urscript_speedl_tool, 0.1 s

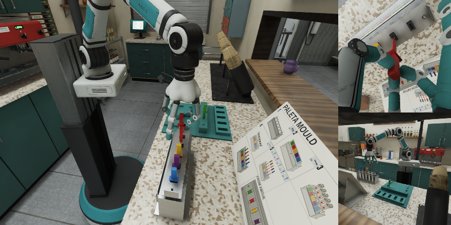R 43 319 454, 0 100 0, 99 0 -16, 13, tips 0 -14 132, 89 -29 145, 9 12 132, -9 11 132, -90 -29 145. Base. Camera 561, 0 54 84, 100 0 0

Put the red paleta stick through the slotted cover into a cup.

speedl(in_tool([0.000, 0.000, 0.000, 0.00, 0.00, 0.00]), a=5)
rq_move(255)
set_thumb([0.000, 0.000, 0.000])
set_index([0.000, 0.000, 0.000])
set_middle([0.000, 0.000, 0.000])
set_ring([0.000, 0.000, 0.000])
set_little([0.000, 0.000, 0.000])
set_base([0.000, 0.000, 0.00])
